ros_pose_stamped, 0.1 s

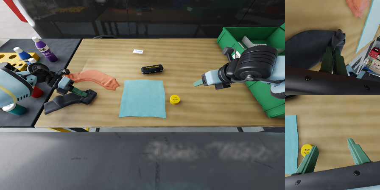R 468 -287 140, 42 7 -91, 18 -98 1, 65. L 470 329 30, -13 -71 -69, -16 -67 72, 5. Base. Head 0 58. Camera 164 0 517, 53 0 -85, 0 -100 0
right_pose: {position: {x: 0.4680, y: -0.2872, z: 0.1396}, orientation: {x: -0.972, y: -0.087, z: -0.217, w: 0.015}}
right_gripper: {position: 0.0654}
left_pose: {position: {x: 0.4696, y: 0.3295, z: 0.0299}, orientation: {x: 0.914, y: -0.102, z: -0.028, w: 0.393}}
left_gripper: {position: 0.0053}
base: {forward: 0.0000, left: 0.0000, turn_left: 0.000}
head: {pan: 0.002, tilt: 1.010}

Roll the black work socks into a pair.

right_pose: {position: {x: 0.4681, y: -0.2869, z: 0.1396}, orientation: {x: -0.972, y: -0.087, z: -0.217, w: 0.014}}
left_pose: {position: {x: 0.4696, y: 0.3299, z: 0.0299}, orientation: {x: 0.919, y: -0.102, z: -0.027, w: 0.380}}
left_gripper: {position: 0.0061}
